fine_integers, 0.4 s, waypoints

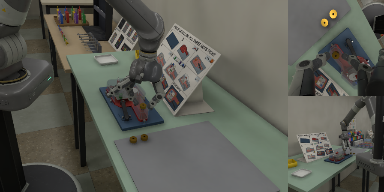R 553 31 950, 0 0 -100, -98 22 0, 34, tips 0 -30 176, 30 125 156, 0 28 178, -30 125 156. Base. Camera 608 -770 1450, -6 86 -51, 99 12 9
55347,3073,94964,-19647,24475,-4,3442,0,-3004,17582,3034,12499,15640,0,2767,17792,-3034,12524,15648,0,0,0

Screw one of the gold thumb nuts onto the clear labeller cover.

55454,3122,94670,-19640,24483,2,1994,0,-2208,17579,3034,12491,15649,0,1947,17793,-3034,12583,15570,0,1,0
